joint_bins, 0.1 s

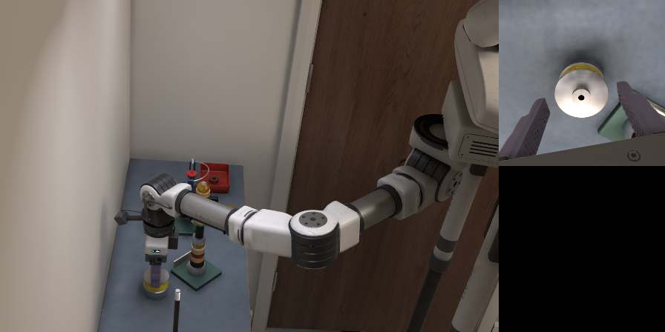R joints -54 88 99 82 91 81 141, 808 129 69, 0 0 -100, 17 -98 0, 73. Torso joints 652. Camera 544 1287 1189, 6 -82 -56, -98 -14 10

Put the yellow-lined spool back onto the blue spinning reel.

128 127 129 128 129 127 128 170 128
